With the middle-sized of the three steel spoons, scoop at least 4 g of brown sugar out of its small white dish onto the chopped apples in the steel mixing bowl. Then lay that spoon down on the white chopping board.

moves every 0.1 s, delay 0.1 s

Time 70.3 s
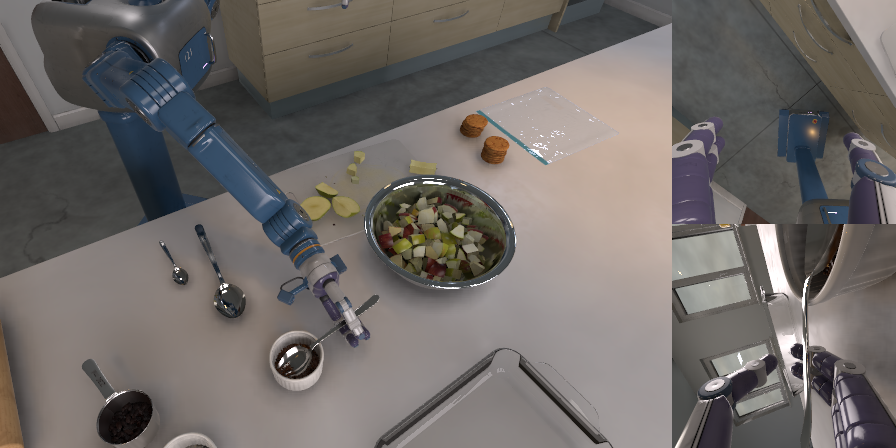C548 R517664339554521419505596528013t500485645i512515647m488515647e423606423 L516617564500600500477500403126t500575645i512426647m488426647e432561583

hold
hold
hold
R494500502
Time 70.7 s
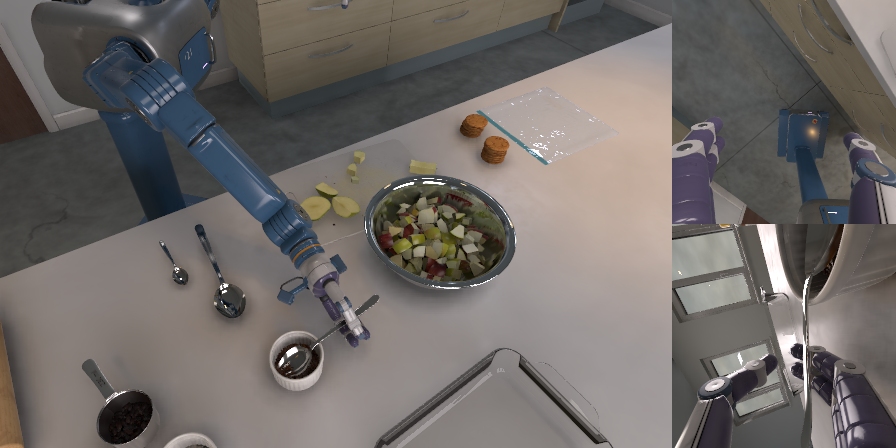C548 R517664339554521419505596528013t500485645i512515647m488515647e423606423 L516616564500600500477500403126t500575645i512426647m488426647e432561583

R493502503
R492503505
R492504507
R491504507
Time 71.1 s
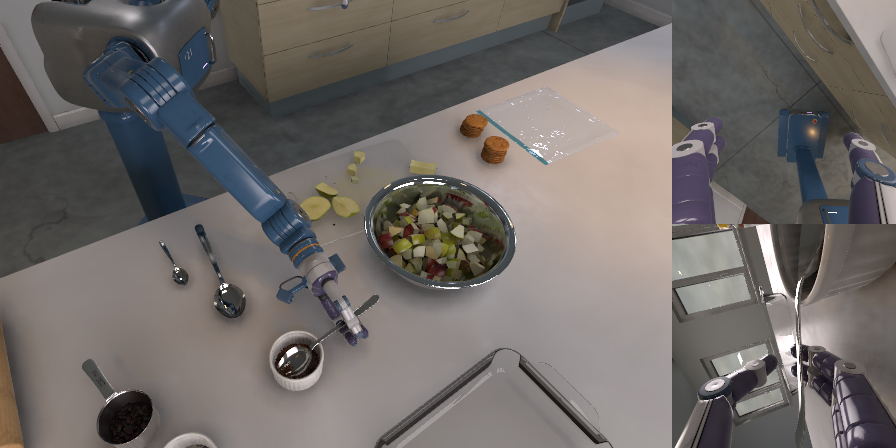C548 R516665341554521419505596528013t500485645i512515647m488515647e423605423 L516617564500600500477500403126t500575645i512426647m488426647e432561583

R491503507
R491501507
R492499507499501500500
R492498507
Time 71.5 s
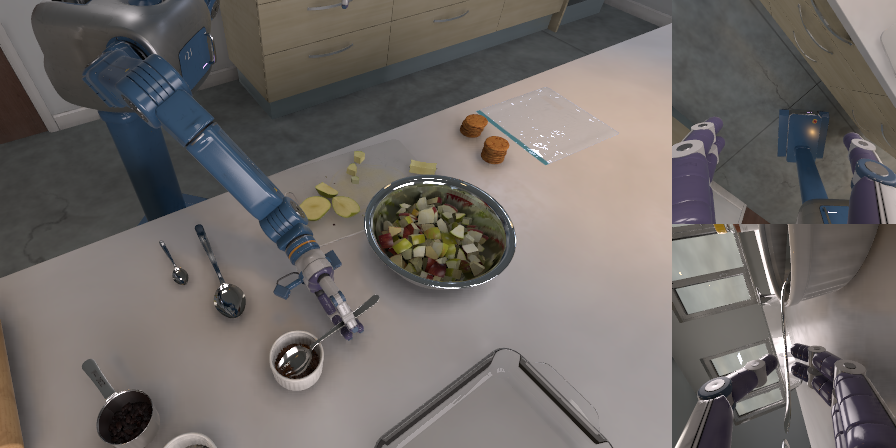C548 R514667344554521419504596528013t500485645i512515647m488515647e422604423 L516617564500600500477500403126t500575645i512426647m488426647e432561583

R491498507
R492498505
R493498503499500499500
hold
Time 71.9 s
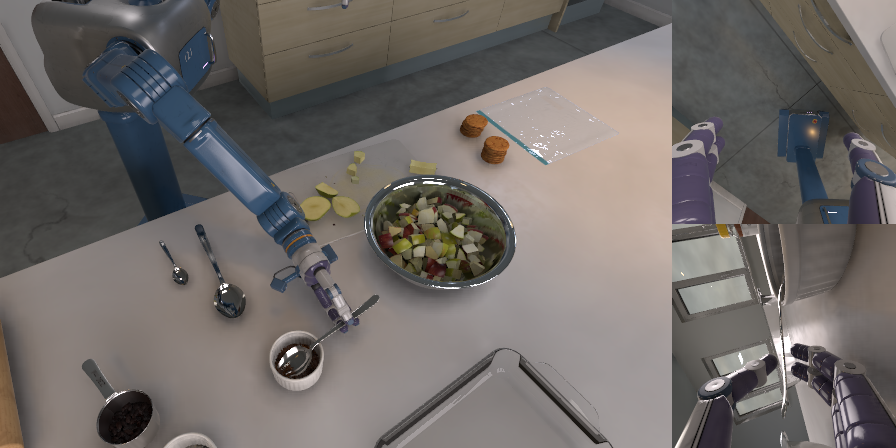C548 R513667347554521418505596527013t500485645i512515647m488515647e421602423 L516617564500600500477500403126t500575645i512426647m488426647e432561583

hold
hold
hold
hold
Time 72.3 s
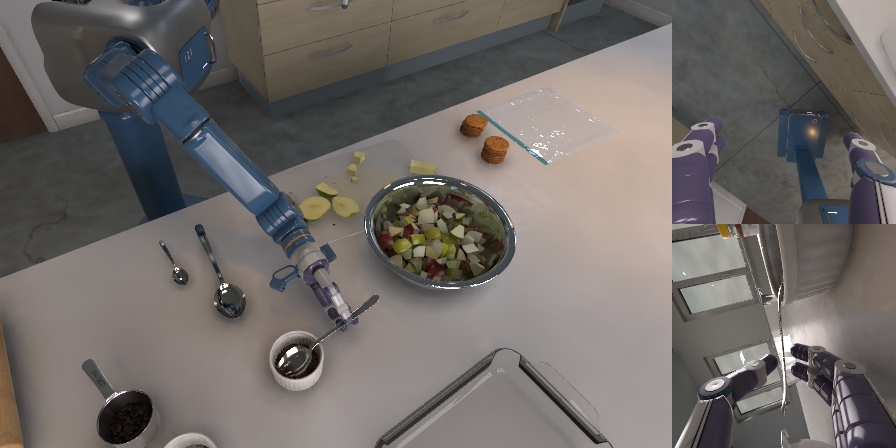C548 R512667348554520418506596527013t500485645i512515647m488515647e420602423 L516617564500600500477500403126t500575645i512426647m488426647e432561583

hold
R495498499
hold
hold
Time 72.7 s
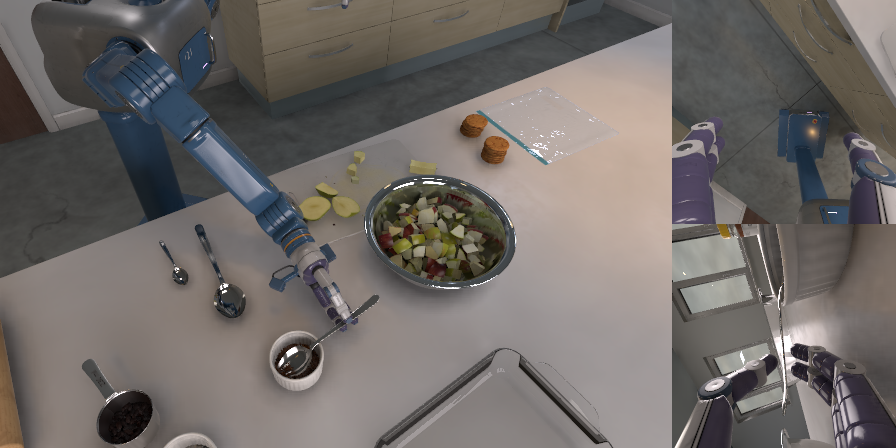C548 R512667347554520418506596527013t500485645i512515647m488515647e420602423 L516617564500600500477500403126t500575645i512426647m488426647e432561583

hold
hold
hold
hold
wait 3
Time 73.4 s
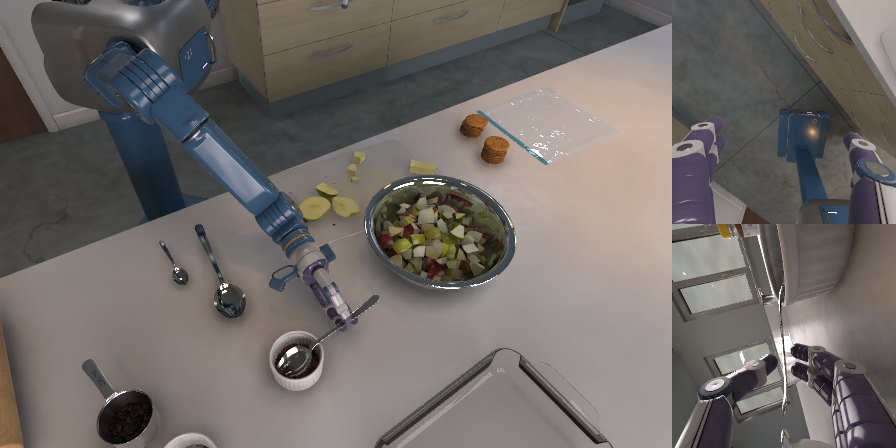C548 R512667347554520418506596527013t500485645i512515647m488515647e420602423 L516616564500600500477500403126t500575645i512426647m488426647e432561583

hold
Rt500502501i500496500m500496500
Rt500504501i500495500m500495500
Rt500504500i500494500m500494500
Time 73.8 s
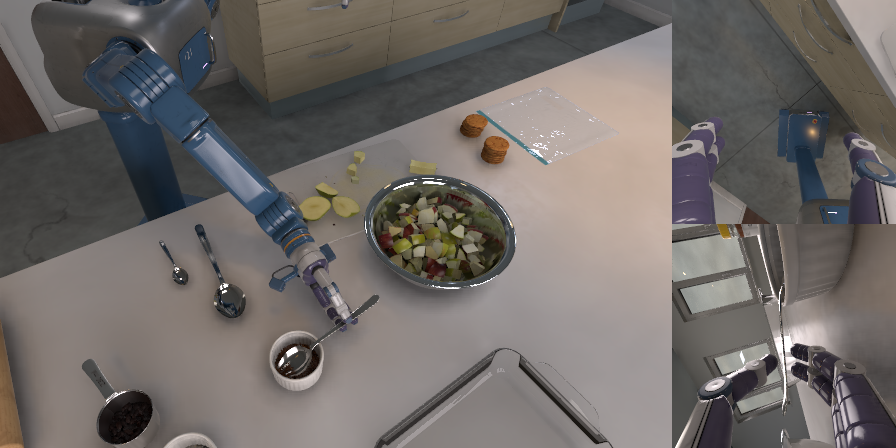C548 R512667347554520418506596527012t500485645i512514647m488514647e420602423 L516616564500600500477500403126t500575645i512426647m488426647e432561583

Rt500506500i500494500m500494500
Rt500506500i500494500m500494500
Rt500505500i500495500m500495500
Rt500509495i500492496m500492496
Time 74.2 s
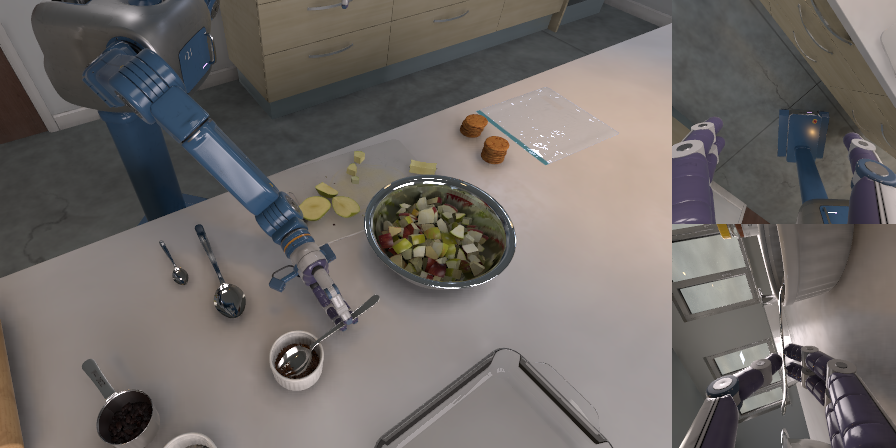C548 R512667347554520418506596527001t500490646i512508647m488508647e420602423 L516616564500600500477500403126t500575645i512426647m488426647e432561583

Rt500521487i500483490m500483490
Rt500531478i500475484m500475484
hold
Rm500475486
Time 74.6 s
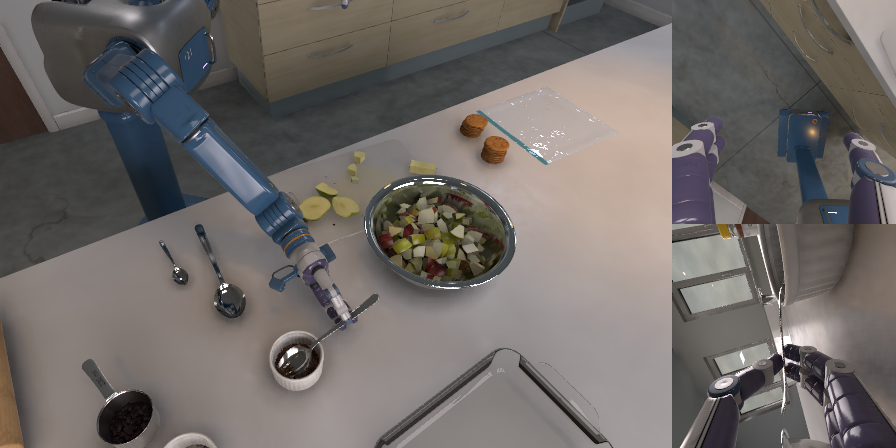C548 R512667347554520418506596527000t500492645i512506646m488506646e420602423 L516616564500600500477500403126t500575645i512426647m488426647e432561583

hold
hold
Ri500475486
hold
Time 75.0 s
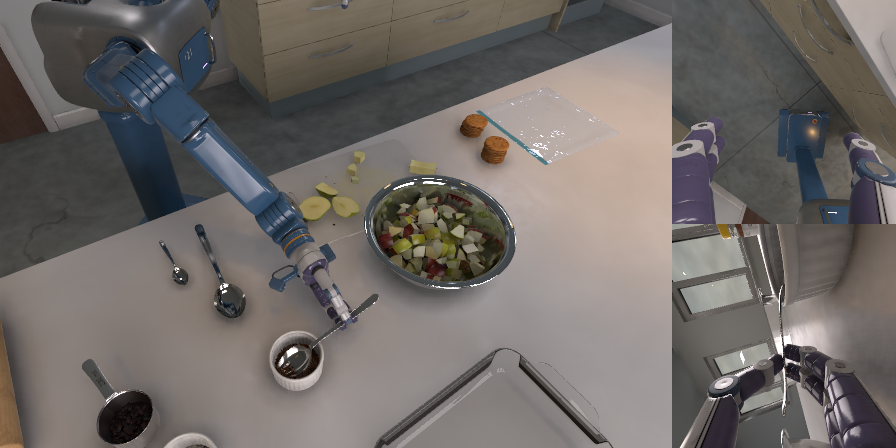C548 R512667347554520418506596527000t500493644i512506646m488506646e420602423 L516616564500600500477500403126t500575645i512426647m488426647e432561583

hold
hold
hold
hold
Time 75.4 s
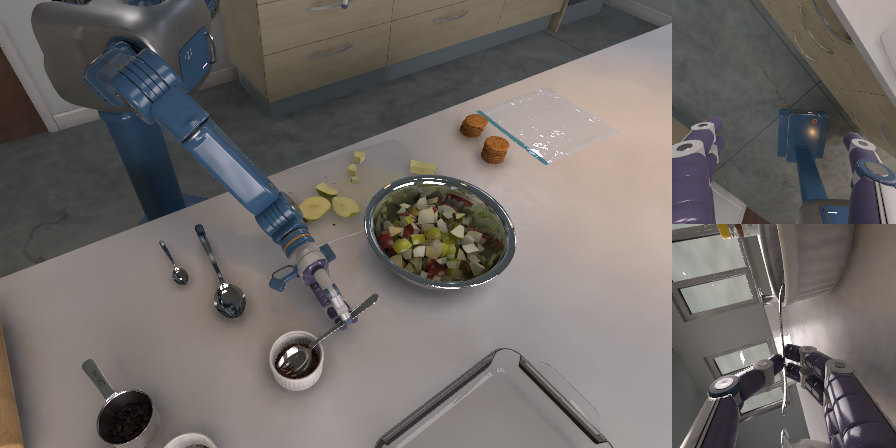C548 R512667347554520418506596527000t500493644i512506646m488506646e420602423 L516616564500600500477500403126t500575645i512426647m488426647e432561583

hold
hold
hold
hold
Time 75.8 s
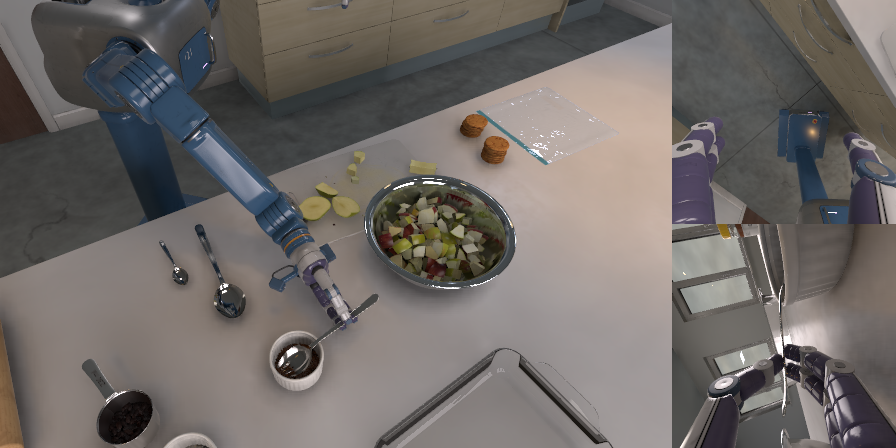C548 R512667347554520418506596527000t500493644i512506646m488506646e420602423 L516616564500600500477500403126t500575645i512426647m488426647e432561583

hold
hold
hold
hold
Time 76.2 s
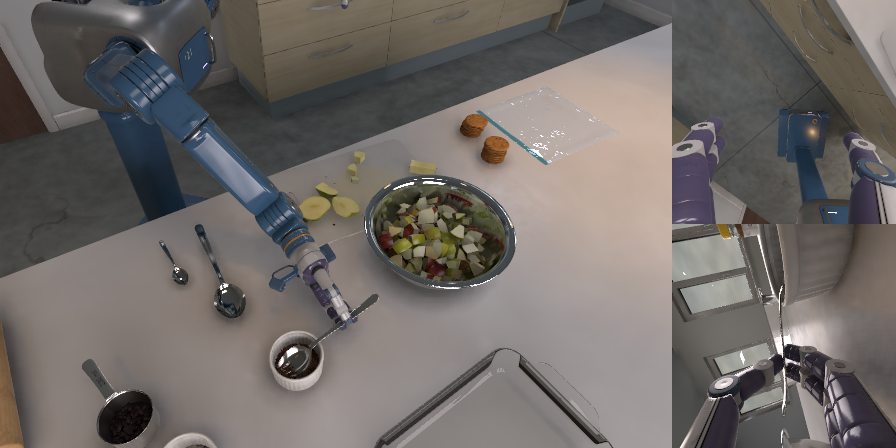C548 R512667347554520418506596527000t500493644i512506646m488506646e420602423 L516616564500600500477500403126t500575645i512426647m488426647e432561583

hold
hold
hold
hold
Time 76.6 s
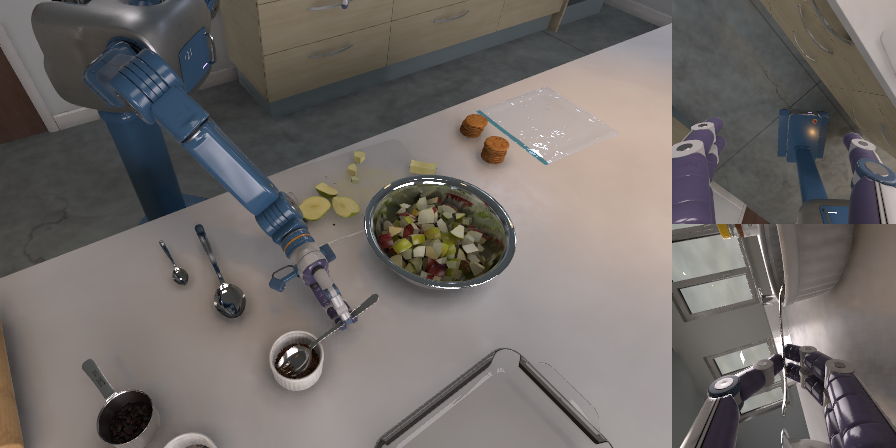C548 R512667347554520418506596527000t500493644i512506646m488506646e420602423 L516616564500600500477500403126t500575645i512426647m488426647e432561583

hold
hold
hold
hold
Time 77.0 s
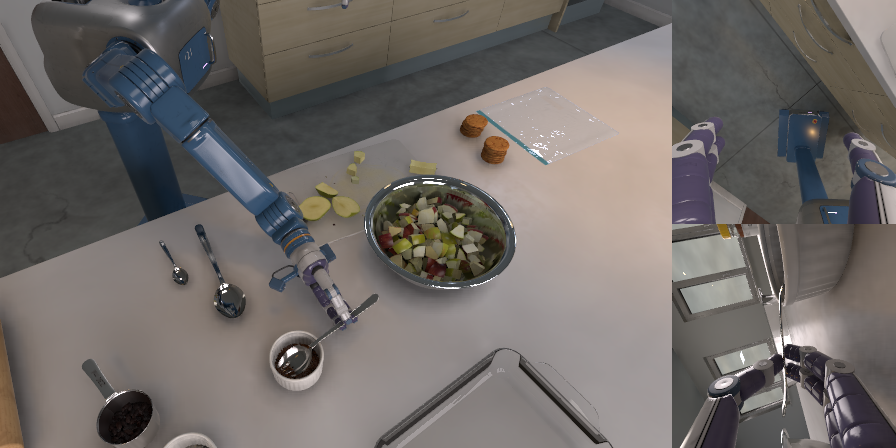C548 R512667347554520418506596527000t500493644i512506646m488506646e420602423 L516616564500600500477500403126t500575645i512426647m488426647e432561583

hold
hold
hold
hold
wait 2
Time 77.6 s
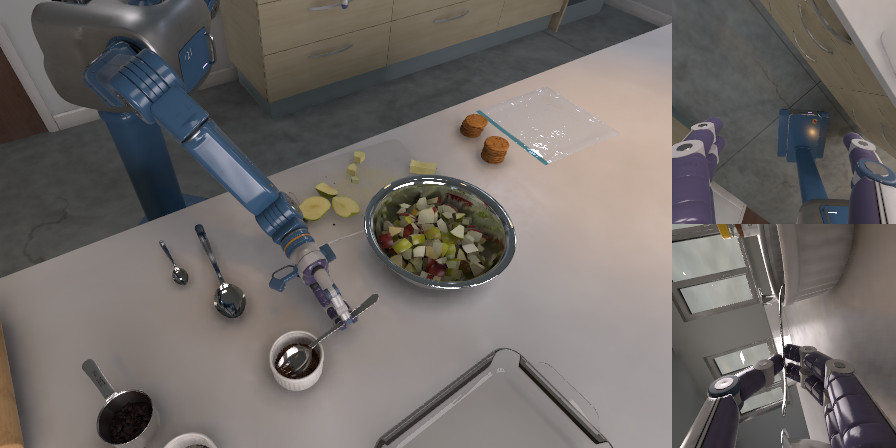C548 R512667347554520418506596527000t500493644i512506646m488506646e420602423 L516616564500600500477500403126t500575645i512426647m488426647e432561583

hold
hold
hold
hold
hold
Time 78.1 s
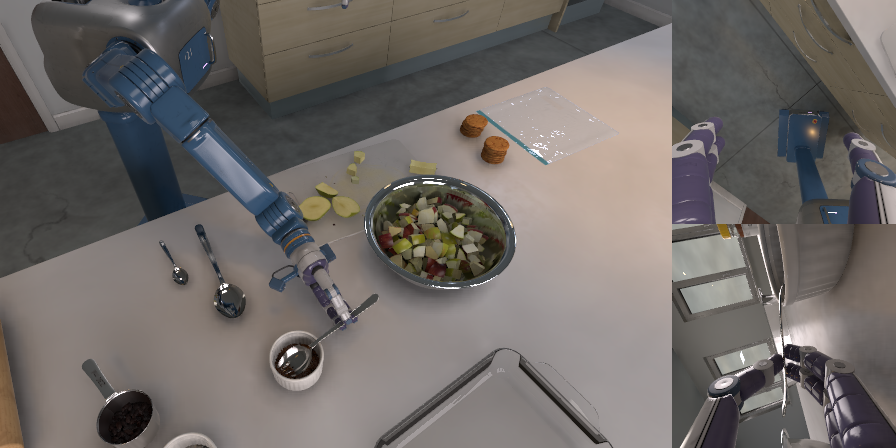C548 R512667347554520418506596527000t500493644i512506646m488506646e420602423 L516616564500600500477500403126t500575645i512426647m488426647e432561583

hold
hold
hold
hold
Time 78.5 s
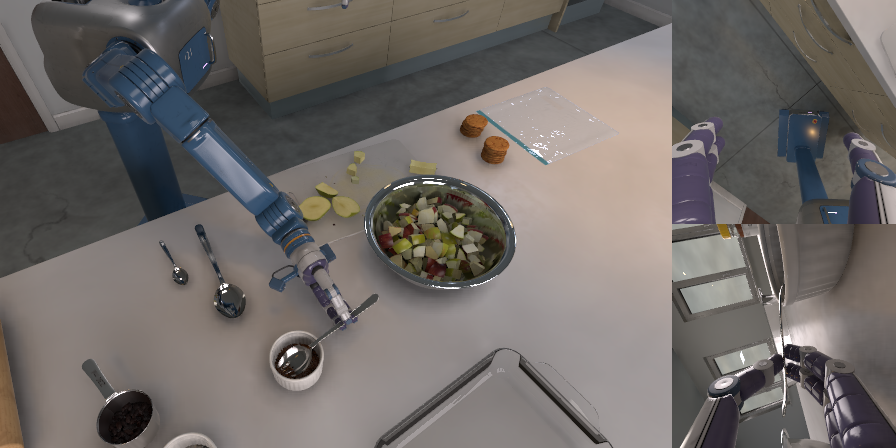C548 R512667347554520418506596527000t500493644i512506646m488506646e420602423 L516616564500600500477500403126t500575645i512426647m488426647e432561583

hold
hold
hold
hold
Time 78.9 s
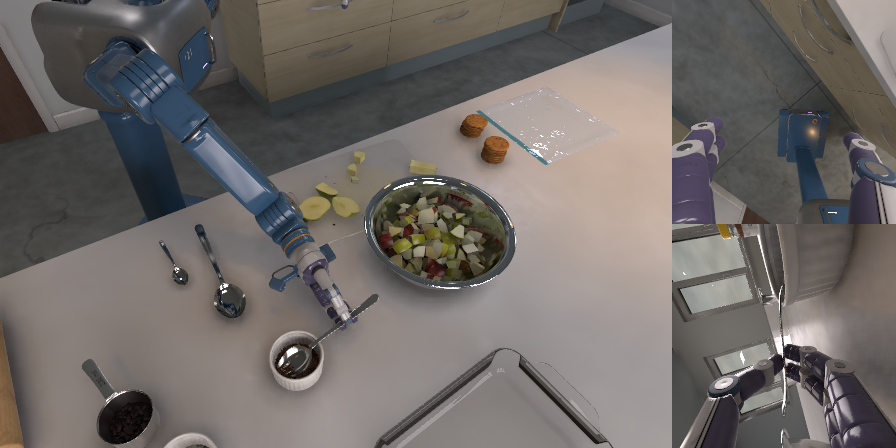C548 R512667347554520418506596527000t500493644i512506646m488506646e420602423 L516616564500600500477500403126t500575645i512426647m488426647e432561583

hold
hold
hold
hold
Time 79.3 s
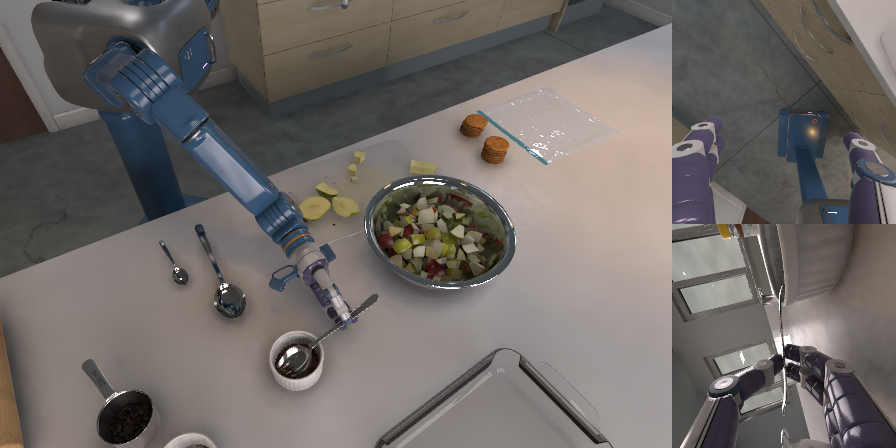C548 R512667347554520418506596527000t500493644i512506646m488506646e420602423 L516616564500600500477500403126t500575645i512426647m488426647e432561583

hold
hold
hold
hold
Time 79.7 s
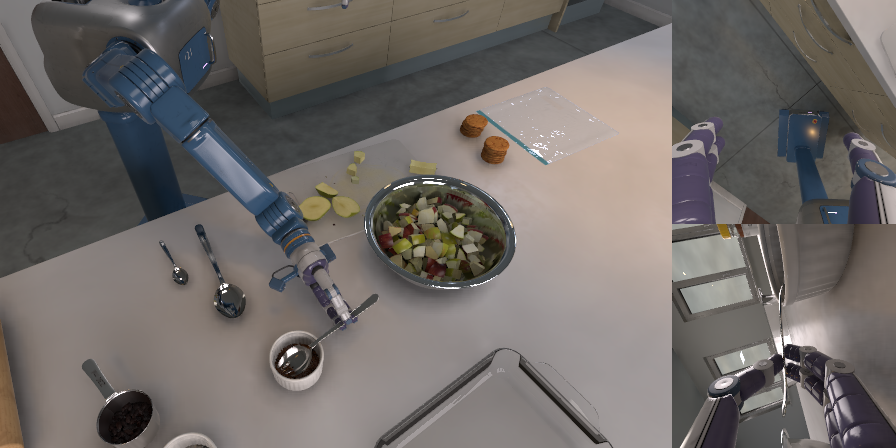C548 R512667347554520418506596527000t500493644i512506646m488506646e420602423 L516616564500600500477500403126t500575645i512426647m488426647e432561583

hold
hold
hold
hold
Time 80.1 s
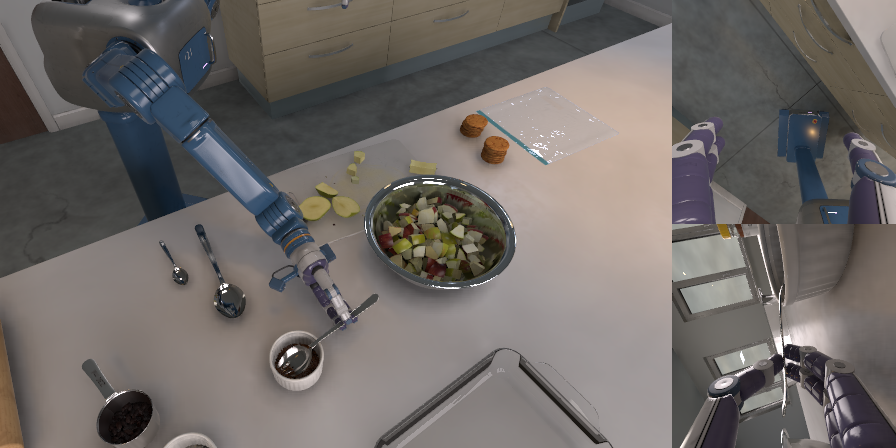C548 R512667347554520418506596527000t500493644i512506646m488506646e420602423 L516616564500600500477500403126t500575645i512426647m488426647e432561583

hold
hold
hold
hold
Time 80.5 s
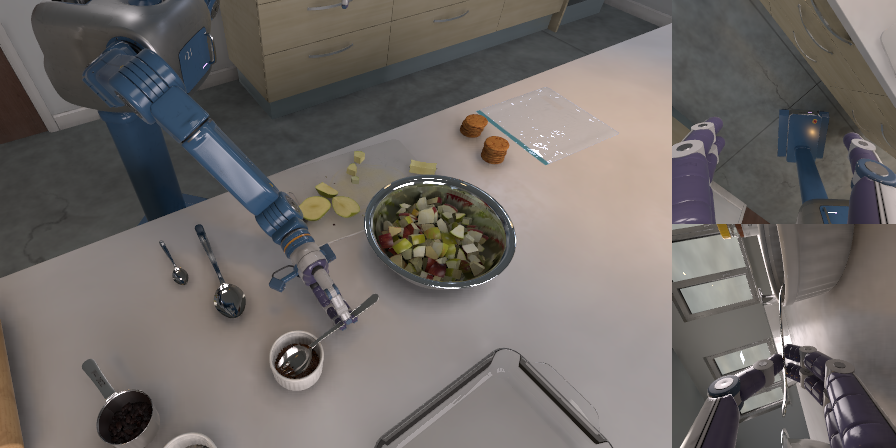C548 R512667347554520418506596527000t500493644i512506646m488506646e420602423 L516616564500600500477500403126t500575645i512426647m488426647e432561583

Rt500529481i500475485m500475485
hold
hold
hold
